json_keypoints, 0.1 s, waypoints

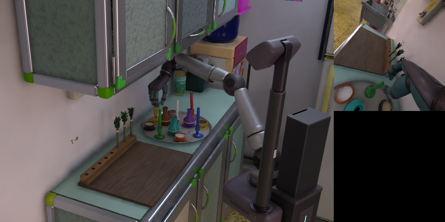R 612 150 187, -6 2 -100, -17 99 3, 20, tips 15 29 124, 23 65 126, 7 64 126, -10 40 66, -22 39 60. Base. Camera -867 1236 976, 72 -55 -41, -60 -80 3
{"arm": {"points": [619.1, 147.6, 306.9, 615.7, 129.9, 186.6, 608.9, 169.5, 187.7], "thumb": [15.2, 29.3, 124.1], "index": [23.4, 64.6, 125.7], "middle": [6.6, 64.3, 125.6], "ring": [-9.5, 40.3, 65.7], "little": [-21.5, 39.1, 59.8]}, "base": [0.0, 0.0, 0.000]}

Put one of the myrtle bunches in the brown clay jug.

{"arm": {"points": [644.2, 164.9, 315.5, 628.2, 152.6, 195.5, 627.5, 192.7, 198.2], "thumb": [15.3, 30.1, 124.1], "index": [23.3, 64.5, 125.7], "middle": [6.6, 64.2, 125.6], "ring": [-9.5, 39.5, 64.9], "little": [-21.4, 39.1, 59.9]}, "base": [0.7, -0.2, 0.000]}
